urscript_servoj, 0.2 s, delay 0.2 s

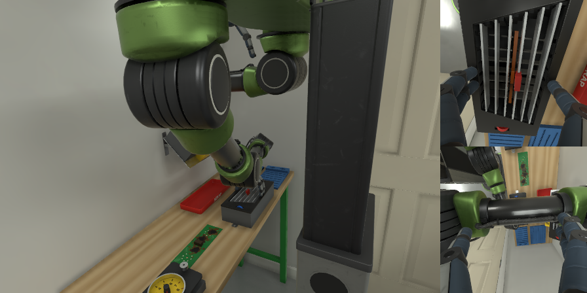R joints 2 80 130 1 111 -1, 253 -228 1514, 0 0 -100, 100 0 0, 126, tips 0 -75 146, 12 74 147, -12 74 147. L joints -77 43 47 -39 -83 -98, 291 -387 940, -1 -1 -100, 100 3 -1, 107, tips 0 62 145, 12 -62 146, -12 -62 146. Torso joints 709. Base. Camera -153 488 1471, 53 -79 -31, -84 -53 -7
servoj([0.0301, 1.3896, 2.2661, 0.0209, 1.9295, -0.0155]) # right
rq_move(0) # right
set_thumb([0.000, -0.075, 0.146]) # right
set_index([0.012, 0.074, 0.147]) # right
set_middle([-0.012, 0.074, 0.147]) # right
servoj([-1.3437, 0.7484, 0.8250, -0.6766, -1.4476, -1.7189]) # left
rq_move(38) # left
set_thumb([0.000, 0.062, 0.145]) # left
set_index([0.012, -0.062, 0.146]) # left
set_middle([-0.012, -0.062, 0.146]) # left
set_torso([0.709])
set_base([0.000, 0.000, 0.0000])

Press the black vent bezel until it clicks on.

servoj([0.0426, 1.3891, 2.2622, 0.0280, 1.9334, -0.0236]) # right
servoj([-1.3496, 0.7624, 0.7540, -0.6959, -1.4114, -1.6779]) # left
rq_move(40) # left
set_thumb([0.000, 0.062, 0.146]) # left
set_index([0.012, -0.060, 0.147]) # left
set_middle([-0.012, -0.061, 0.147]) # left
set_torso([0.708])
set_base([0.000, 0.000, -0.0001])
